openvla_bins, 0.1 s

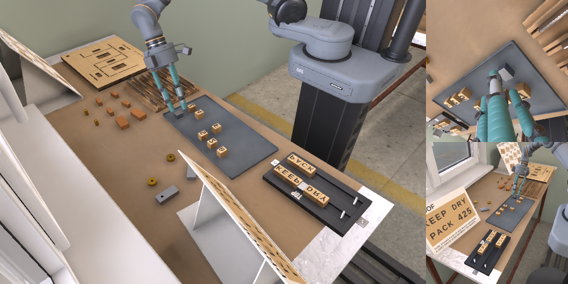R -113 -125 1036, 31 89 33, -53 -13 84, 42. Base. Camera 1474, -3 -73 -69

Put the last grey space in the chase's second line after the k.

127 130 129 128 128 128 83 128 128 128
